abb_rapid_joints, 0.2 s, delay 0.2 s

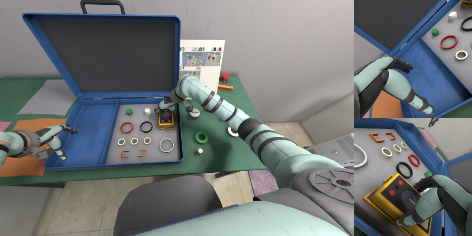R joints 48 29 -34 96 94 -91 -5, 483 -42 830, 0 0 -100, 14 99 0, 64, tips 12 0 105, 17 77 105, 3 77 105. L joints 4 92 -2 144 81 -80 84, 360 308 919, -10 0 -99, -99 1 10, 81, tips 13 10 103, 18 -89 104, 3 -89 105. Torso joints 216. Base. Head -12 49. Camera 149 -14 1325, 52 -13 -85, -20 -98 3
T_ROB_R: MoveAbsJ [48.0,29.4,-34.3,95.9,93.8,-90.8,-4.8], vmax, fine, tool0;
T_ROB_R: g_MoveTo 64.2;
T_ROB_R: Set_thumb [12.5,0.2,104.5];
T_ROB_R: Set_index [17.4,76.7,105.3];
T_ROB_R: Set_middle [3.3,77.3,105.2];
T_ROB_L: MoveAbsJ [4.3,91.6,-1.7,144.2,81.1,-80.4,84.5], vmax, fine, tool0;
T_ROB_L: g_MoveTo 80.6;
T_ROB_L: Set_thumb [12.7,10.3,103.3];
T_ROB_L: Set_index [17.8,-89.0,104.3];
T_ROB_L: Set_middle [3.4,-89.5,105.3];
Set_torso [216.2];
Set_base [0.0,0.0,0.0];
Set_head [-11.6,48.8];

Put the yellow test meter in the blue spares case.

T_ROB_R: MoveAbsJ [47.4,28.8,-34.6,94.7,93.3,-90.1,-6.8], vmax, fine, tool0;
T_ROB_R: g_MoveTo 49.3;
T_ROB_R: Set_thumb [13.9,29.4,102.1];
T_ROB_R: Set_index [16.8,57.5,104.2];
T_ROB_R: Set_middle [3.5,66.7,104.3];
T_ROB_L: MoveAbsJ [4.7,91.5,-2.1,144.1,81.1,-80.5,84.4], vmax, fine, tool0;
Set_base [-0.1,0.1,0.0];
